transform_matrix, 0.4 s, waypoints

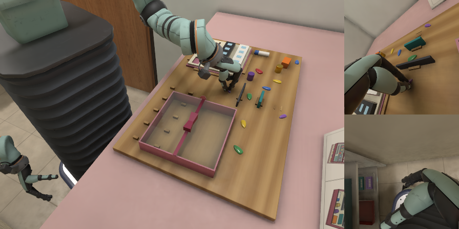R 135 -236 551, 67 57 -47, -5 -60 -80, 81, tips 13 -10 103, 18 89 104, 3 90 105. L 443 291 830, 4 7 -100, -56 -82 -8, 0, tips 13 -34 104, 14 -44 106, 5 -37 55. Base. Camera 661 -176 1255, -47 48 -74, 74 68 -2
right matrix: 0.739 -0.050 0.672 0.135 -0.561 -0.598 0.573 -0.236 0.373 -0.800 -0.470 0.551; gripper: 0.081; thumb: 0.013 -0.010 0.103; index: 0.018 0.089 0.104; middle: 0.003 0.090 0.105
left matrix: 0.824 -0.565 0.043 0.443 -0.566 -0.821 0.069 0.291 -0.004 -0.081 -0.997 0.830; gripper: 0.000; thumb: 0.013 -0.034 0.104; index: 0.014 -0.044 0.106; middle: 0.005 -0.037 0.055
base: 0.000 0.000 0.000

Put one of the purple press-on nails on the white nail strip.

right matrix: 0.744 -0.039 0.667 0.136 -0.552 -0.599 0.581 -0.236 0.377 -0.800 -0.467 0.551
left matrix: 0.863 -0.505 -0.007 0.448 -0.505 -0.863 -0.010 0.300 -0.001 0.012 -1.000 0.830; gripper: 0.001; thumb: 0.013 -0.031 0.105; index: 0.013 -0.048 0.106
